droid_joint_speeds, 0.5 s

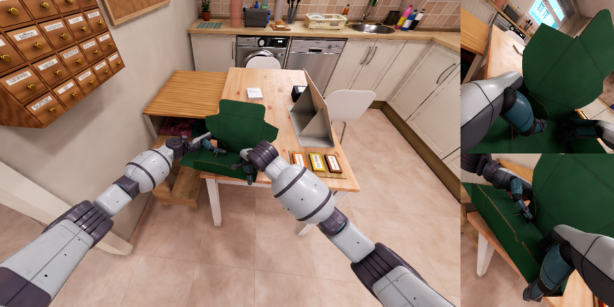R joints 52 25 -45 106 16 -79 35, 689 -39 765, -2 -4 -100, 97 22 -3, 102, tips 21 -3 153, 30 119 155, 6 120 155. L joints 60 30 -43 64 125 -43 -11, 820 78 785, -19 -93 -31, -98 20 0, 37, tips 21 -27 154, 29 -83 155, 6 -84 154. Torso joints 466. Base. Head 4 48. Camera 200 6 1424, 67 5 -74, 7 -100 0

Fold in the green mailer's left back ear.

[0.00, 0.00, 0.00, 0.00, 0.00, 0.00, 0.00, 0.26, 0.000, 0.000, 0.000, 0.000, 0.000, 0.000, 0.000, 0.000, 0.000, 0.01, -0.02, 0.00, -0.03, 0.00, -0.01, 0.00, 0.89, 0.002, -0.033, -0.008, 0.000, 0.022, -0.007, 0.000, 0.010, -0.004, 0.000, 0.000, 0.000, 0.000, 0.00, 0.00]
